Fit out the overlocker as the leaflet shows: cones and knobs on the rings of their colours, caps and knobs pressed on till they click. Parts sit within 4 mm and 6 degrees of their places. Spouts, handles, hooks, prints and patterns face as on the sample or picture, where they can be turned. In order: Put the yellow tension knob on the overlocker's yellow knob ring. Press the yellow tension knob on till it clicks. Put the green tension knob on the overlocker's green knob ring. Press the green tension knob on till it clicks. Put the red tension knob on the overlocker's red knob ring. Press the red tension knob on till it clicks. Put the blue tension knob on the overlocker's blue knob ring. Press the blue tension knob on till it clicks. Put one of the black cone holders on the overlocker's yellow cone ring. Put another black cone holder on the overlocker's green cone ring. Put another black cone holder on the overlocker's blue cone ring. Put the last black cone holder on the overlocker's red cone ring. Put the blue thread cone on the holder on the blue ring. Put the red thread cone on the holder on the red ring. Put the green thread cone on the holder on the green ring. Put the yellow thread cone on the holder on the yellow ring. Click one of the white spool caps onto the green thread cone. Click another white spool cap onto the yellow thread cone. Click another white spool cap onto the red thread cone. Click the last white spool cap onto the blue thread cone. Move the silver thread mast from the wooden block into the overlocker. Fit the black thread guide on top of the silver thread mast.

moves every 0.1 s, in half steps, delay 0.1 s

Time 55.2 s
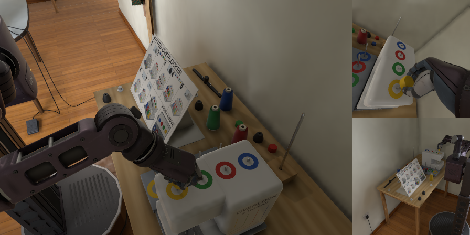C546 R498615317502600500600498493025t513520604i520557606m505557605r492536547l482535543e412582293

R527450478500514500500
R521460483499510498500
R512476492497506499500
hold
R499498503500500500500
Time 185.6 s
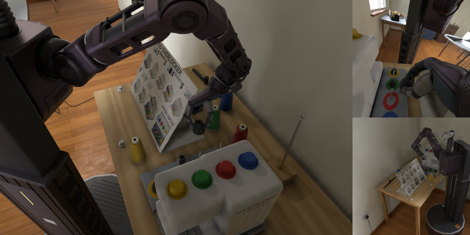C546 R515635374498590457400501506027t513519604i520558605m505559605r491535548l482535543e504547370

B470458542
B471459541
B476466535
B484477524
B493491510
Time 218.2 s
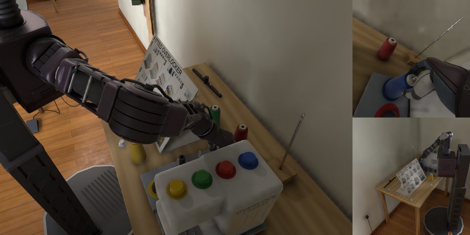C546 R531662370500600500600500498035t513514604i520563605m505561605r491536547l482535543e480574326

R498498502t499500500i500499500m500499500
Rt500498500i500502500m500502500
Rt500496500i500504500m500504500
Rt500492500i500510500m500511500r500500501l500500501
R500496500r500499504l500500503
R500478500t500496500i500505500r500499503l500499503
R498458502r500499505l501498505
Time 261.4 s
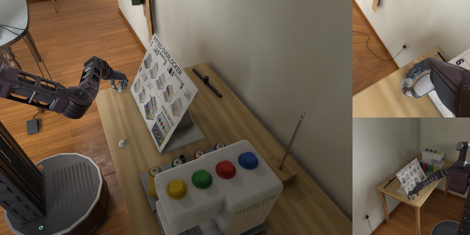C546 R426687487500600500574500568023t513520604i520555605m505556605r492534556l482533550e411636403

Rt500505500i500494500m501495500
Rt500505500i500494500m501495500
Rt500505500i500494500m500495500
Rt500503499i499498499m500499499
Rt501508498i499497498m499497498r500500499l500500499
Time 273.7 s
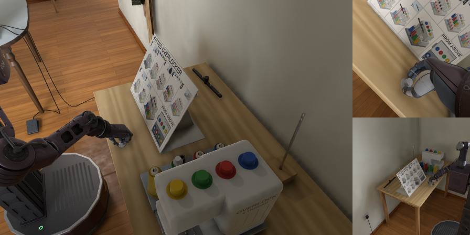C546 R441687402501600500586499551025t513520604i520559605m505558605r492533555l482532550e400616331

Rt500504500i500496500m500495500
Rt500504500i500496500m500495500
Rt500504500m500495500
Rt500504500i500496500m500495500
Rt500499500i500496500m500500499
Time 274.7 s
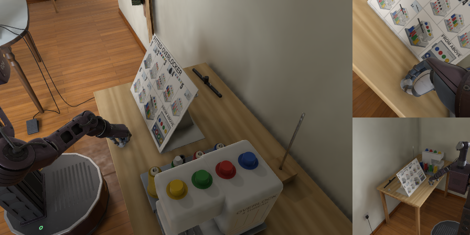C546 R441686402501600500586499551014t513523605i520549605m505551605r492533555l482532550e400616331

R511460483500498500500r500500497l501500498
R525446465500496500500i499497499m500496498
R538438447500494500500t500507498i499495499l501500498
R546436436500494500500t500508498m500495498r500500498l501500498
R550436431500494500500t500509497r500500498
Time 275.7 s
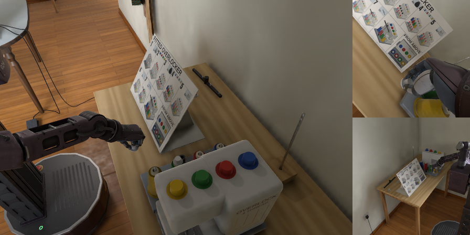C546 R462658373502600501583498556010t513526604i520548605m505550605r492533549l482533545e394592319

R553448428500502500500t501513496m500493497r500501499
R554448427r500501499l500501499
R552452430501500497500
R545462439i498494498
R535478450
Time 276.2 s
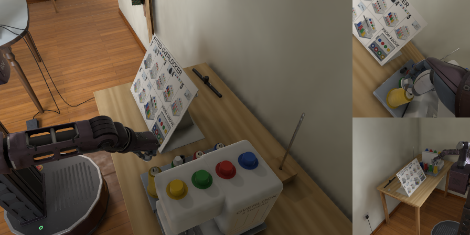C546 R476646354502600502583497555010t513527604i520548605m506550605r492535548l482534543e394590319

R523498470r499501499l500501500
R511514486
R503514496
R500506500
R498500501500498500500
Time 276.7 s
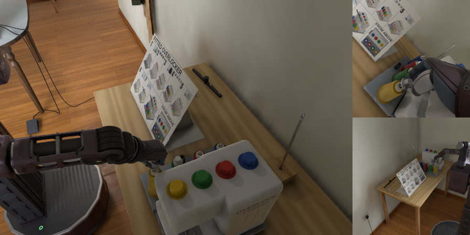C546 R479647350503600502583497556010t513527604i519549605m506550605r491536547l482535543e396592320

R498500501
R499500503
hold
hold
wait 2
R497502504493500495500t501518493i499490496m499490495
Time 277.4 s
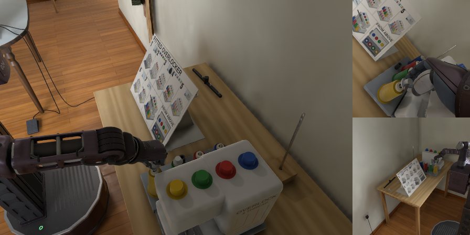C546 R479647350502600502583497556010t513527604i519549605m506550605r491536547l482535543e396592321

R497506504487500489500t501520493i499489496m499489495
R496512505487500489500
R497516504491500491500t502520493
R498520501t502521492i497491496r500501500
R498522501
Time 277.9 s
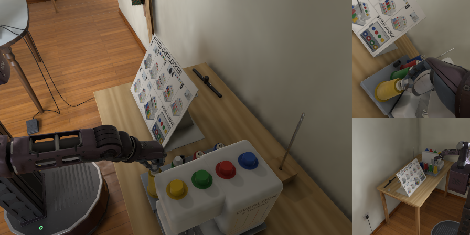C546 R479650350510599494582495557009t513527604i521547605m505550605r491536547l482535543e395591320

R499524503
R498526501
R498526501
R498534501498500501500
R500536500
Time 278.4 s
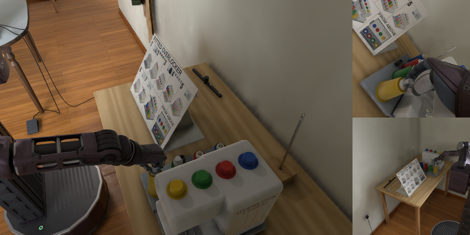C546 R479654350511599494582494556009t513527604i519547605m505549605r491536547l482535543e395592320

hold
hold
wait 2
R502524499
R500514500
R500504500
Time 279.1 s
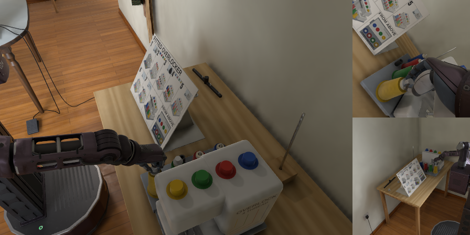C546 R479654350511599494582495556009t512527604i519547604m505549605r491536547l482535543e395593320

R500496500
R500496500
R500496500
R498496501
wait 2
R500498500t501516494i499493497m500492496
Rt500506499i500497499m500497499
Rt500499500i500501500m500501500
Rt500497500i500503500m500503500
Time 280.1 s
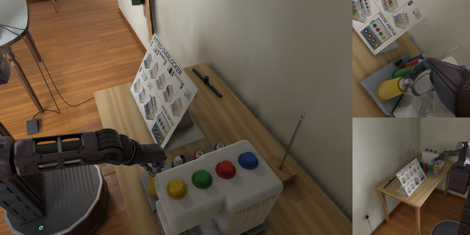C546 R479653350510599493582495557011t513526604i520549605m505550605r491536547l482535543e395592320

R498500501t500495500i500505500m500505500
R498496501t500489500i500513500m500513500r500498502l501498502
R499480503t500491500i500512500m500510500r500499502l500499502
R496460502500502500500t500495500i500508500r500498505l500499504
R487450497500510500500m500501500r500499503l500499503
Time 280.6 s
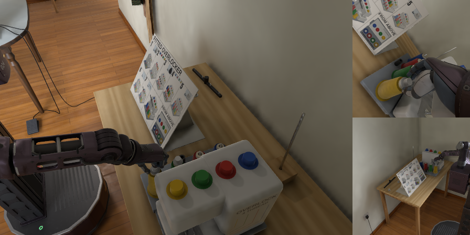C546 R479652350510599493582495557031t513517604i520560605m505562605r491535549l482534544e395592320

R478450491501518502500
R467454483500526504500r500500502l500500501
R460454480500534504500l501500501
R457454477500538504500l501500501e458466479
R457452477500538504500r500500502l500500501e458470484
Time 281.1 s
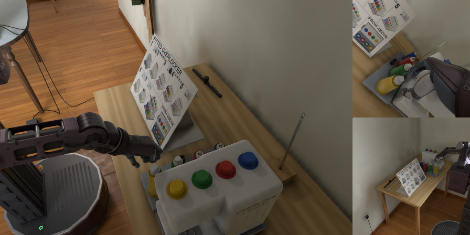C546 R472639346506599492592497538034t513516604i520563605m505563605r491534553l482533548e386582315

R457452477502538504500l500500501e459472485
R457450477502538504500l500500501
R457448477502538504500r500500501
R457448477500536504500l501500501
R459450478502536504500
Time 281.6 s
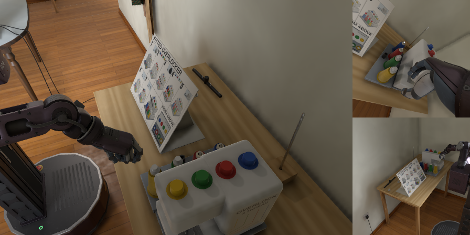C546 R460626339501600492600500505034t513516604i520563605m505563605r491534555l482533549e375575312

R462452479502534504500
R467458483502528504500
R476468488501520502500
R487482496501512502500
R496494500
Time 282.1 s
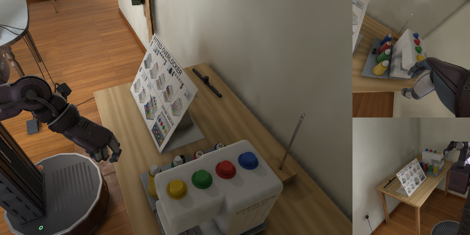C546 R453616334497600493598502482034t513516604i520563605m505563605r491534556l482533550e370571311

hold
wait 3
R500500504
hold
hold
hold
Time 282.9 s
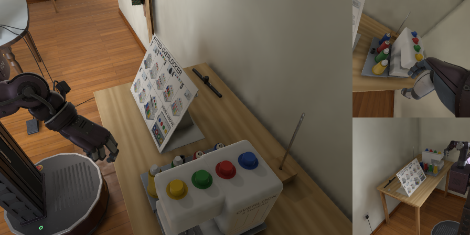C546 R452615334496600494598502480034t513516604i520563605m505563605r491534556l482533550e370571311

B501502499
B502507497
B503514495
B505522492
B507530488
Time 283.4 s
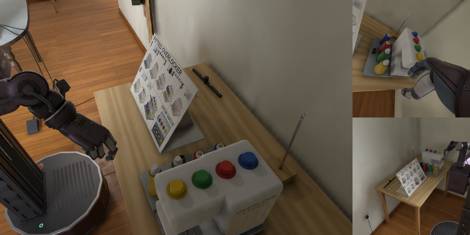C546 R450616337496600494598503479034t513516604i520563605m505563605r491534556l482533550e369571314

B508537486
B510543484
B511549481
B513553479
B514558477
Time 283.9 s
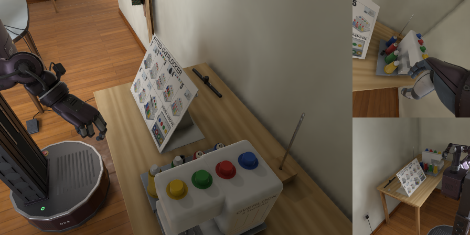C546 R441615353496600494596502473034t513516604i520563605m505563605r491534556l482533550e359571333

B515562476
B516565475
B516566474
B516568473
B516568474
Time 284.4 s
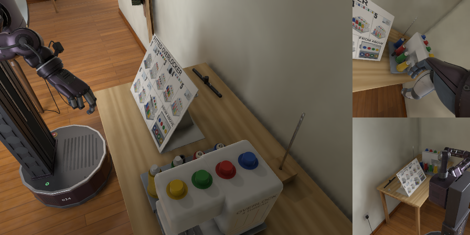C546 R430615378495600494593502463034t513516604i520563605m505563605r491534556l482533550e347571365

B517568474
B517567474
B516565475
B514561476
B513557478
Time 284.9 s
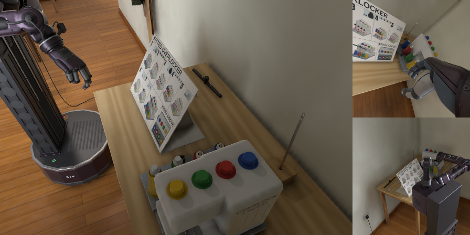C546 R421615405495600495589502455034t513516604i520563605m505563605r491534556l482533550e337571401

B513553479
B512548482
B510541484
B508535487
B506527489
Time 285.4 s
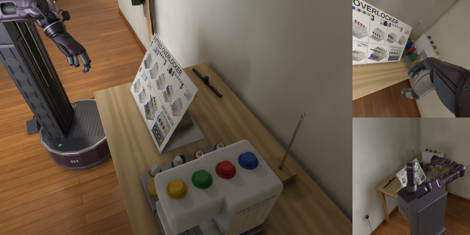C546 R416615425494600495586502448034t513516604i520563605m505563605r491534556l482533550e331571428

B504520492
B503513495
hold
B504501498
B510501496
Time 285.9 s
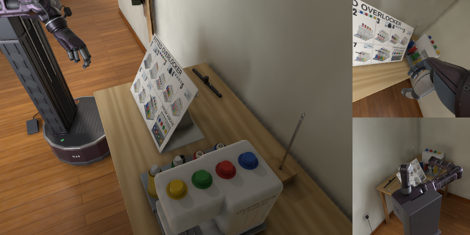C546 R415615431494600495584502446034t513516604i520563605m505563605r491534556l482533550e330571438

B519503492
B528504490
B536505487
B542505484
B548506481
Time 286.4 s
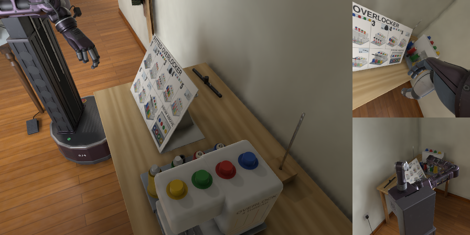C546 R424615430494600496582502443034t513516604i520563605m505563605r491534556l482533550e338571439

B554506479
B560507478
B563507477
B566507475
B567507474
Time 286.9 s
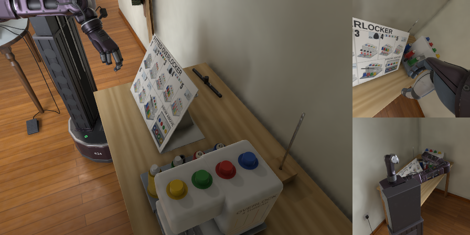C546 R445615425494600496577502437034t513516604i520563605m505563605r491534556l482533550e360571443

B570508473
B569508474
B568508474
B565507475
B562507476
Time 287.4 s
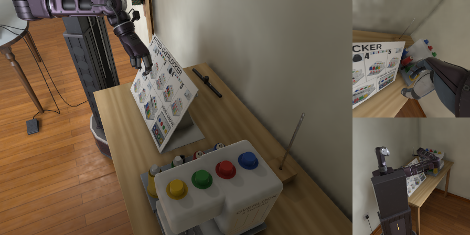C546 R470615418493600497570503429034t513516604i520563605m505563605r491534556l482533550e386571444

B558506478
B555506479
B549506482
B542505484
B535504486
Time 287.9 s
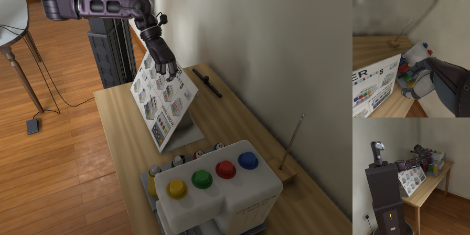C546 R490616410493600497564503423034t513516604i520563605m505563605r491534556l482533550e411571443

B527504489
B520503493
B512501496
hold
hold
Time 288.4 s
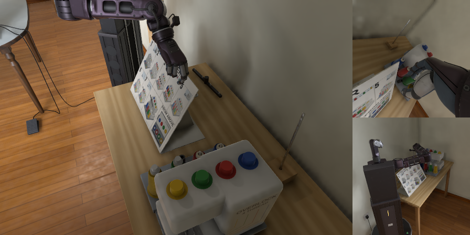C546 R496616407493600498562503422034t513516604i520563605m505563605r491534556l482533550e418571442

hold
hold
hold
hold
hold
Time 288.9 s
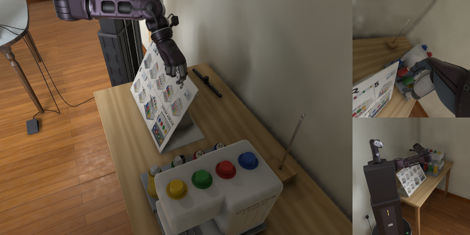C546 R495615407493600498562502422034t513516604i520563605m505563605r491534556l482533550e417571442

R506498502495492502500
R510496502490482504500
R516496504485474505500
R520498509484468506500
R522500514484464508500
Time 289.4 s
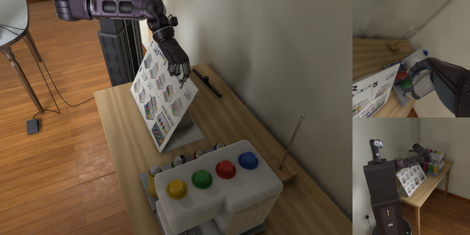C546 R497615407491599489572499431034t513516604i520563605m505563605r491534556l482533550e418571442

R525500519485464509500
R525500523488464508500
R528500527488464508500
R528502531488462508500
R527502533490462509500
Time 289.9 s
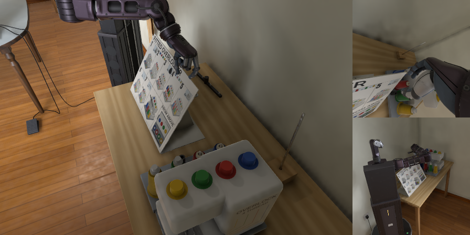C546 R504615412490596474591498458034t513516604i520563605m505563605r491534556l482533550e420572441

R526502535492462508500
R526502537492462508500
R524502541491462507500
R524502541491462507500
R523502542492462508500
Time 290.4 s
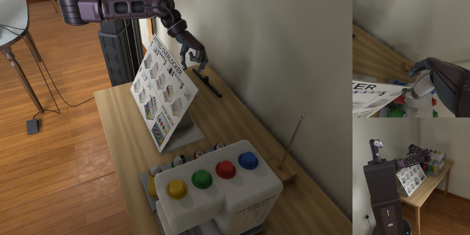C546 R511616422495592462600503493034t513516604i520563605m505563605r491534556l482533550e423574439

R523502542492462508500
R522500542491464507500
R519502543491464507500
R516502544491462507500
R516502544491462507500
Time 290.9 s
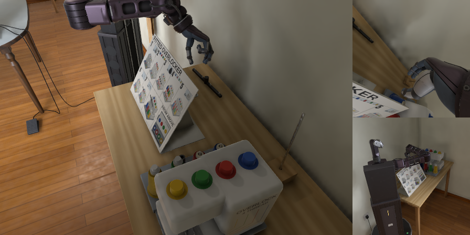C546 R516616432503589454596510526034t513516604i520563605m505563605r491534556l482533550e427576437

R514500543491462507500
R514500543491462507500
R513500542491462507500
R512502540491462507500
R510502539489462506500
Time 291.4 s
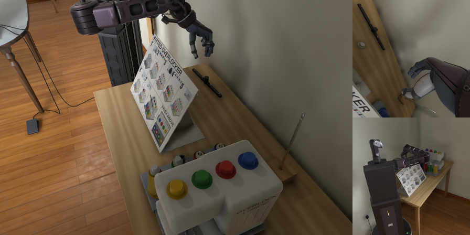C546 R519616441513586450583518553034t513516604i520563605m505563605r491534556l482533550e431579435

R508502538489464506500
R506502537489464506500
R507502535489464506500
R506502533487464505500
R504504532486464507500
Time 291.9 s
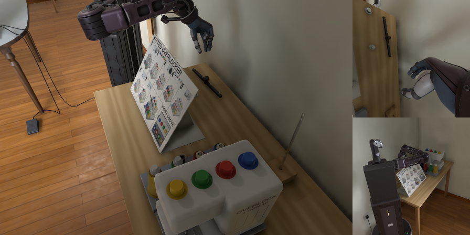C546 R521617450526581447561529574034t513516604i520563605m505563605r491534556l482533550e436583434

R501504529486464507500
R502506527486464507500
R501506522484464506500
R500506520484464506500
R501508518484466508500
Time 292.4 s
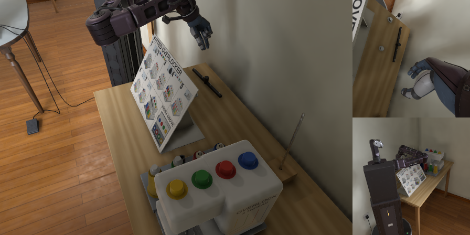C546 R522618456538576447533542584034t513516604i520563605m505563605r491534556l482533550e441586433

R500508515482466507500
R501510513482466507500
R500510511481466509500e519504497
R501512509481466509500e518500499
R501512507481466509500e514490497
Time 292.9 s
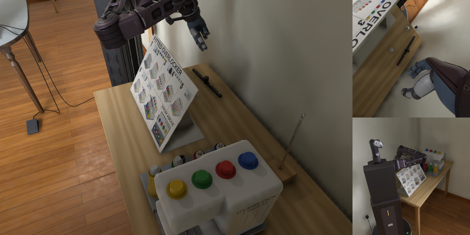C546 R522620459549571449503557582034t513516604i520563605m505563605r491534556l482533550e447590432

R501514507483468510500
R502514505483468510500
R503518503482466512500
R501518503482466512500
R503518503484468513500
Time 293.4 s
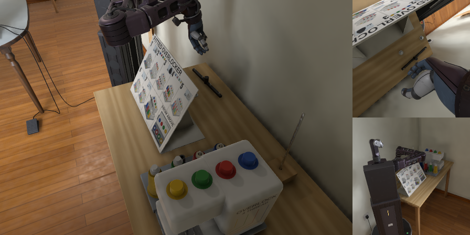C546 R523624460557567454474569568034t513516604i520563605m505563605r491534556l482533550e451587432

R502520505484468513500
R504522506485466515500
R504522506485466515500
R506524507487466514500e523480501
R507526509490464513500e526482505
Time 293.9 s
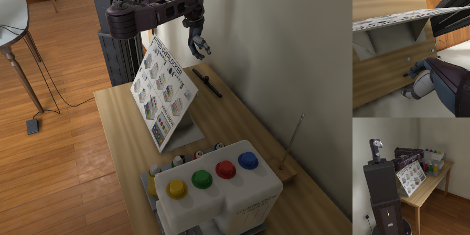C546 R524630461562569462449572547034t513516604i520563605m505563605r491534556l482533550e457581432

R507526514490464513500e527484503
R505526513490466513500e534480508
R503526512491466516500e536474508
R503528514493466517500e536474508
R500530515492464518500e539480510
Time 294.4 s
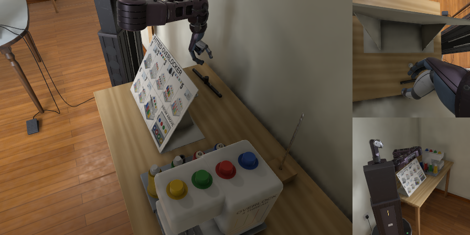C546 R525637464562574476429567522034t513516604i520563605m505563605r491534556l482533550e465576433

R500530515492464518500e539484510
R497530512492466518500e538486512
R495530511494466519500e539490514
R495530513494468519500
R495530513494468519500
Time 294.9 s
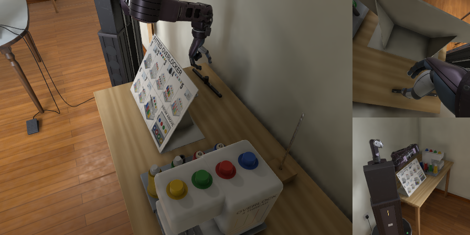C546 R525645467555583489416554493034t513516604i520563605m505563605r491534556l482533550e475571436

R493532512496466520500
R492534514498466521500
R492536514498466521500e542504518
R492536514498468521500e545494521
R491538511498468521500e546498524
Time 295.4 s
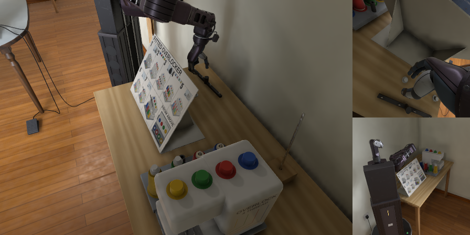C546 R523655471540592501414538466034t513516604i520563605m505563605r491534556l482533550e485573439

R489540511498468521500
R488546508499466523500
R486552507500468522500
R486562507500470522500
R486570507499472517500
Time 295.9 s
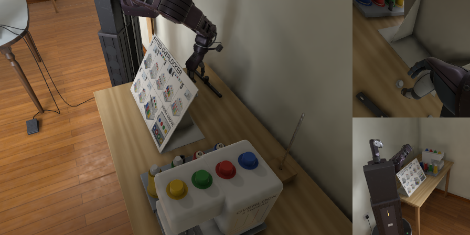C546 R519669473518598509423520440034t513516604i520563605m505563605r491534556l482533550e498578446

R491566505500480511500
R492554503500490506500
R495530502
R497512503
hold
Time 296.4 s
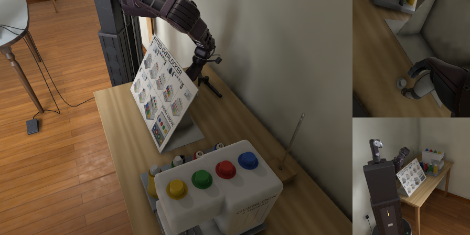C546 R517680474511599510428515433034t513516604i520563605m505563605r491534556l482533550e503586449

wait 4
R499498502
hold
R497498501
hold
hold
hold
R501500503
R501502503
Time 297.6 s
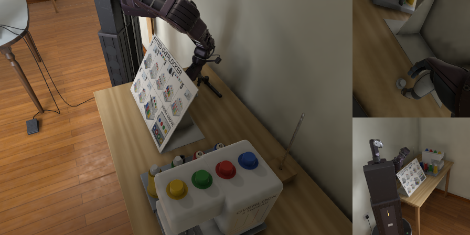C546 R517680474511599510428515433034t513516604i520563605m505563605r491534556l482533550e503586449

R499502502
hold
hold
hold
R499514502
R502528501
